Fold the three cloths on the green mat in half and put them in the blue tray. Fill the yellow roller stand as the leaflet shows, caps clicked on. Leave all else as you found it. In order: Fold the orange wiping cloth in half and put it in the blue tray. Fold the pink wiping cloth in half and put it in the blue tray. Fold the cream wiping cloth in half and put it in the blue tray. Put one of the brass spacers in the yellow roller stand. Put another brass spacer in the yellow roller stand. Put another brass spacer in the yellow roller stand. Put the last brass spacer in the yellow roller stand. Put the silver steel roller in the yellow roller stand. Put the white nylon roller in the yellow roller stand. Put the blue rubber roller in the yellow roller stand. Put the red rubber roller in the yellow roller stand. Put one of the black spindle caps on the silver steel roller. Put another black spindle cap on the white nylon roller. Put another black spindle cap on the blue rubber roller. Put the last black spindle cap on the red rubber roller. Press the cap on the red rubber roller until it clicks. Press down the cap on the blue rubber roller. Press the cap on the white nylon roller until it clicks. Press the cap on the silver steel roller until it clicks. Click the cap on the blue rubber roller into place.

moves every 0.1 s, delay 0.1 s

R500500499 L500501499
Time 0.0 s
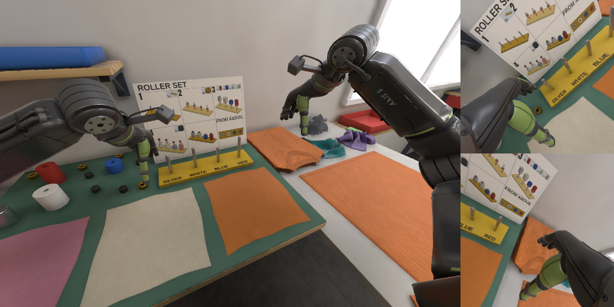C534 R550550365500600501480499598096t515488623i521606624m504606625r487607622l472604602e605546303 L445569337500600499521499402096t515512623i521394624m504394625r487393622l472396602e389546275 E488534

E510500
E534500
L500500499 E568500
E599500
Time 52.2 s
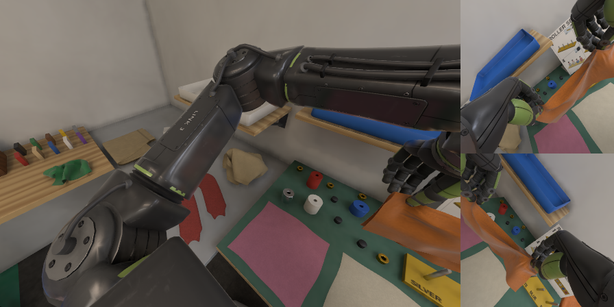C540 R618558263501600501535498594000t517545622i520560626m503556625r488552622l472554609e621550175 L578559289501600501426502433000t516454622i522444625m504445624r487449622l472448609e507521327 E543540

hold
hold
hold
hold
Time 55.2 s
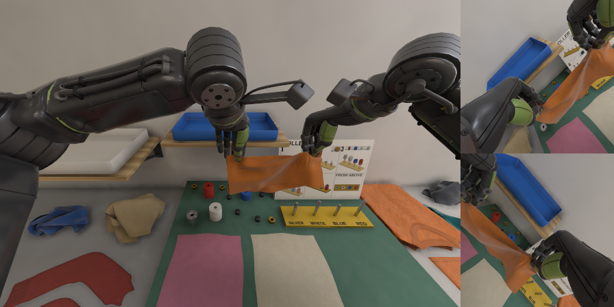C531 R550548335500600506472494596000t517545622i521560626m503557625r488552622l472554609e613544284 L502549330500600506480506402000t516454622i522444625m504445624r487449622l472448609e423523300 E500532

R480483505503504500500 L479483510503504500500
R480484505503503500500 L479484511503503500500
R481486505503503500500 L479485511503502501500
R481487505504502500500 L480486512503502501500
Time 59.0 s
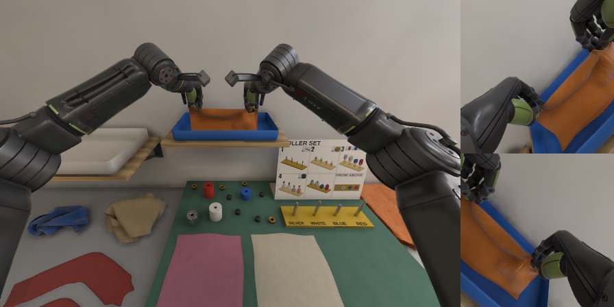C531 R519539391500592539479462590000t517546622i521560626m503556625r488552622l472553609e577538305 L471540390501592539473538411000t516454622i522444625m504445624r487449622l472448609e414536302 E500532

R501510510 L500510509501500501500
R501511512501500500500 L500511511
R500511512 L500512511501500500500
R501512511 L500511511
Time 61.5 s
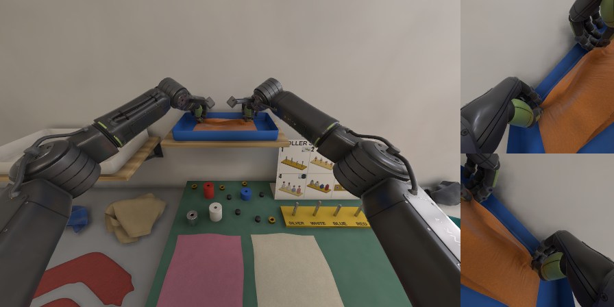C531 R519556410500591541479460589007t516538623i521560625m504561625r488560622l472562609e566546309 L471557409500591541473539412008t515463623i521440625m504440625r487440622l471439609e424544307 E500532

R499499498t498483502i500506500m500505501r500506500l501506500 Li500493500m500494500r500494500l501493500
Rt499483501i500506500m500505500r500506500l500507500 Lt500508500m500495500r500494500l501494500
R500501499t499483501m500505500r500506500l500506500 L500499499t500509500i500496500m500496500r500495500l500495500
Rt499483500i500505500m500505500r500506500l500505500 Lt499511500i500495500m500495500r500495500l500495500
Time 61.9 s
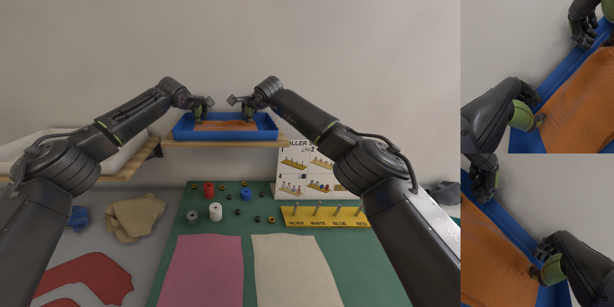C531 R519555410500591541479460589026t515526623i521567625m504567625r488568622l472570609e565545309 L471556409501591541473539412025t516473624i521433625m504433625r487433622l473431609e425544307 E500532

R500502499t499485500m500504500l500504500 L500499499t499510500m500496500r500496500l500495500
Rt500486500 Lt499508500i500497500
Rt500489501
R500504499t500492501 Lt499505501
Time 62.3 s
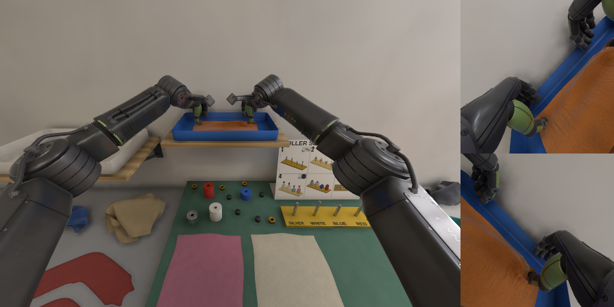C531 R519554411500591541479460589038t514518623i521571625m504571625r487571622l472574609e565544309 L471556409501591541473539412036t516480624i521429625m504429625r487429622l473426609e425544307 E500532

Rt500493502 Lt499504501
Rt501494502 Lt499503501
R500504499t501496501r500496500l500496500 L500501499t499502500r500504500l500504500
R500501499t501506500i500496500m500498500r500494500l500494500 L500498500t500495500i500503500m500501500r500505500l500506500
R500497499t501502500i500501500m500501500r500502500l500502500 L500494499t499501500i500499500m500499500r500499500l500500501
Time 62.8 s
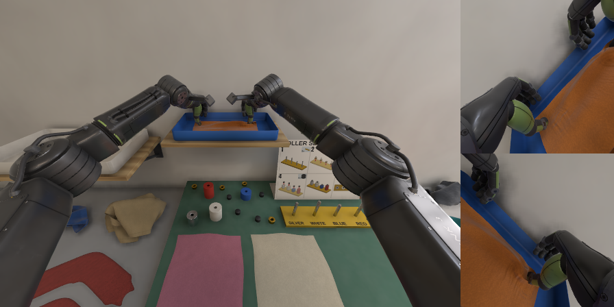C531 R519554410500592540479461590036t515519624i521570625m504571625r487568622l472570609e565544309 L471556410501591541473539412035t515479624i521429625m504429625r487432622l472430609e425543307 E500532

R500491499 L500488498t500501500i500499500l500497500
R500486498501500500500t500499500i500504500m500503500r500506500l500506500 L501485497i500497500m500498500r500495500l500495500
R500484496t500499500i500503500 L501485496i500498500m500498500r500496500l500496500
R500484495t500497500i500504500m500504500r500504500l500504500 L501484496t500503500i500496500m500496500r500495500l500495500
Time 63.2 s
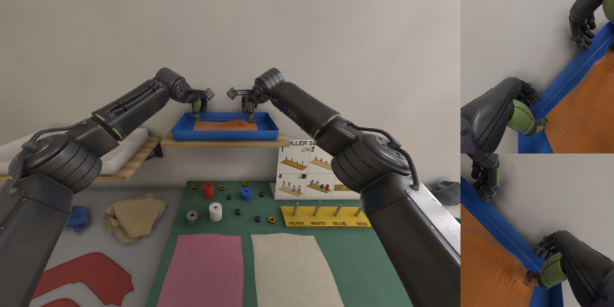C531 R519549410501591541479460589037t515521624i521573625m504573625r487573622l472576609e563541308 L471550409501591541473539412038t515480624i521427625m504427625r487427622l472425609e427541307 E500532

R499484492 L500484493
R499484488499500500500t500495500i500504500m500505500r500504500l500504500 L500484488499500500500t500504500i500495500m500496500r500496500l500496500
R500484483498500500500m500503500r500503500 L499484482498500500500i500497500m500497500l500497500
R501484479498500500500t500497500i500503500m500503500r500503500l500503500 L500484479498500500500t500503500i500497500m500497500r500497500l500497500
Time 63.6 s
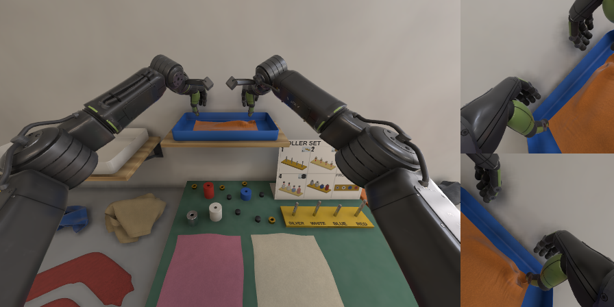C531 R519542405500592539479462590047t515516624i521577625m504578625r487578622l472580609e565537307 L471542404501592539473538412046t515484624i521422625m504422625r487422622l472420610e425537306 E500532

R501487481498500500500 L500488482e491489494
R500492487t500499500 L500491486499500500500e495493497
R500496493 L500496492e499498500
L500500497499500500500e501499500
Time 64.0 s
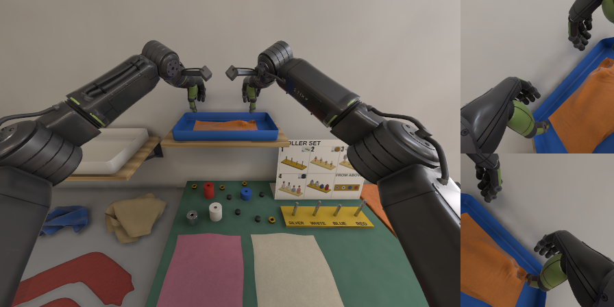C531 R519537400500593538479463591050t515515624i521579625m504580625r487580622l472582609e568535306 L471538399501592538473537411050t515486624i521421625m504421625r487420622l472418610e422534304 E500532

hold
hold
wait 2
R501500498 L500499498
R501500497 L501499498
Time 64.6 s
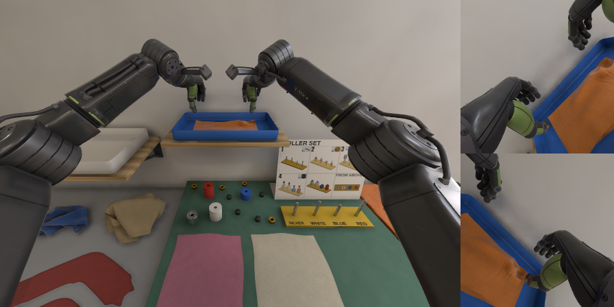C531 R519537400500593538479463591050t515515624i521579625m504580625r487580622l472582609e568535306 L471538399501593537473536411050t515486624i521421625m504421625r487420622l472418610e422534304 E500532

hold
hold
hold
R500501488499500500500t500498500i500502500m500501500r500502500l500502500 L499501488499500500500t500502500i500498500m500498500r500498500l500498500
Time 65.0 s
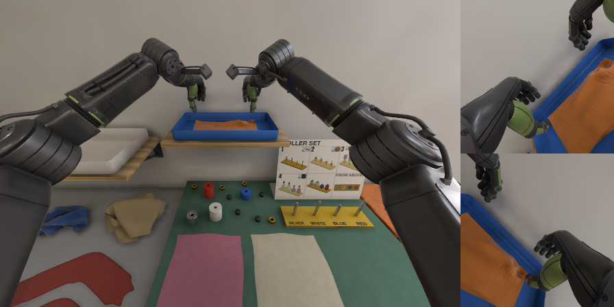C531 R519537399500593538479463591050t515515624i521579625m504580625r487580622l472582609e568535306 L471538399501593537473536411050t515486624i521421625m504421625r487420622l472418610e422534304 E500532

R499501476498500500500t500496500i500504500m500504500r500504500l500504500 L499500476498500500500t500504500i500496500m500496500r500496500l500496500
R499500466497500500500t500496500i500504500r500504500e519503497 L499499466497500500500
R499499460496500500500t500495500i500505500m500505500r500505500l500504500e519502496 L499500461496500500500t500505500i500495500m500495500r500495500l500496500
R498500459495500500500l501502500e517501495 L498500460496500500500
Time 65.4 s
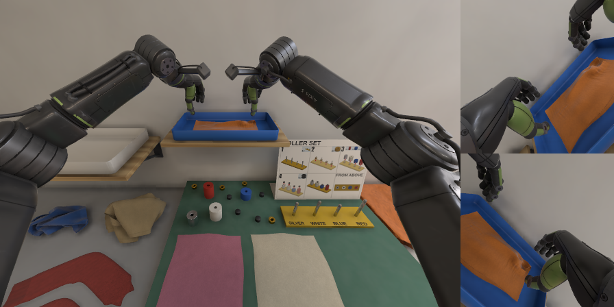C531 R519537388501594535479466592057t515511624i521583625m504583625r487583622l472586609e577536304 L471538388500594535473533410057t515489624i521417625m504417625r487417622l472414609e413534300 E500532

R497500460495500500500t500495500i500505500m500505500r500505500l501503499 L497500461495500500500t500505500i500496500m500495500r500495500l500497499
R496500461495500500500 L496500462495500500500i500497500l501497499
R496500462495500500500t500495500i500505500m500505500r500505500l500505499 L496501463495500500500t500505500i500495500m500496500r500495500l501496499e483496488
R494502462495500500500t500496500 L495502463495500500500t500504500m500496500l500496499
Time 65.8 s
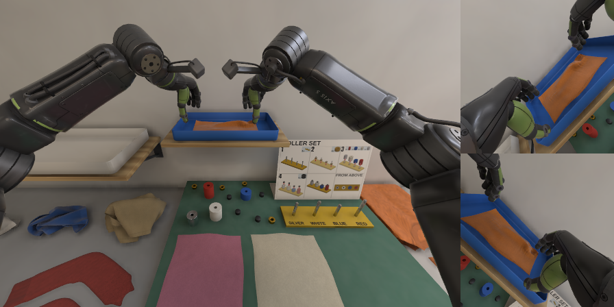C531 R517537371500596529479472594068t515506624i521588625m504588625r487589622l473589609e582535302 L469538371500596529473528408067t515494624i521412625m504412625r487411622l473410609e405532295 E500532

R493504463495500500500t500495500i500504500m500505500r500505500l500505499 L494504463495500500500t500505500i500496500m500496500r501496500l500496499
R493510463495500500500t500495500i500504500m500504500l500503499 L493510463496500500500t500504500i500496500m500496500r501496500l500497499
R493515463495500500500t500495500i500505500m500505500r500505500l500504498 L492516463496500500500t500505500i500495500m500495500r500495500l500496498
R493521463495500500500t500496500i500504500m500504500r500504500 L492521464495501500500t500505500i500495500m500495500r500495500l499495498
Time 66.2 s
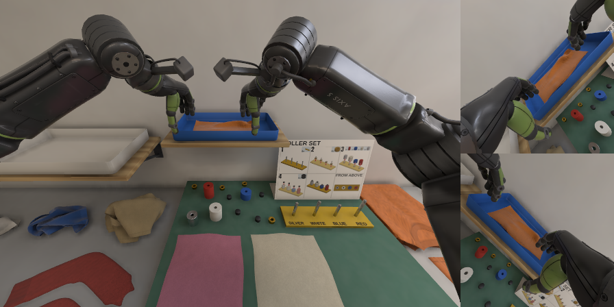C531 R514541355500598522480478595079t515500624i521594625m504594625r487594622l473595607e585535301 L466541354500597523474522406078t515500624i521406625m504407625r488406622l473406607e397534290 E500532

R493524465496500500500t500495500i500505500m500505500r500505500l499505498 L493524466495501500500t500505500i500496500m500495500r500495500l499495498
R493527468496500500500t500496500i500504500m500504500r500504500l499506497 L494526468495500500500t500504500i500496500m500495500r500496499l499495498e483508486
R493528470496500500500t500495500i500504500m500505500r500505500l499506497 L494528470496500500500t500504500i500496500m500495500r500495499l500496498
R494528474496500500500 L494528474496500500500i500497500r500497500
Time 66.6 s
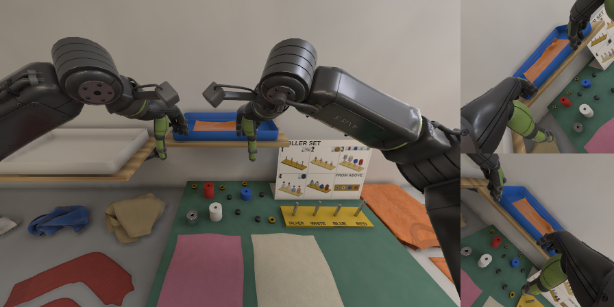C531 R511551340500599517480484597091t515494624i521600625m504600625r487600622l472598605e587538301 L463552340500599517473516405091t515506624i521400625m504400625r488400622l472401605e389538284 E500532

R495528476496500500500i500502500m500503500l500504498 L495529477496500500500t501502500i500498500m500498500r500497500l500498499
R496530479496500500500 L495530479497500500500
R495533480497499500500t500499500i500501500r500502499 L495532480497500500500t500502499i500499499m500498500l500499499
R495535481498499500500m500501500 L495535481497500500500t500501500r500499500l500499499
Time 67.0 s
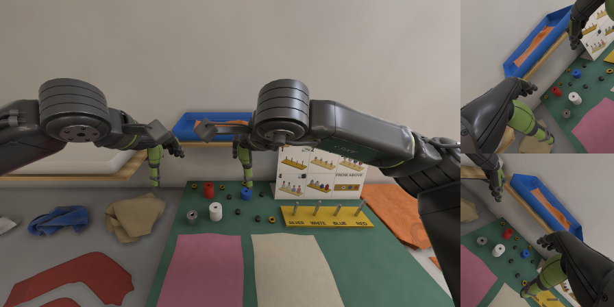C531 R508564331500599511480489597096t515491624i522603625m504603625r487603622l472602604e587543303 L460565330501599512473512404096t515509624i521397625m504397625r488396621l472398604e383544279 E500532

R495536482498500500500t501498500i500501500m500502500r500502500l500501499 L495537483t500502499i500498499m500498500r500498500l500498499
R496538483497500500500 L495538484498500500500t500501500e490513487
R496540484497500500500t500499500i500502500r500501500l500502499 L496540485497500500500t500502499i500495498m500499500l499496498e491512488
R497540486498500500500m500501500e496523503 L497540487t500501500r500499500l500498499
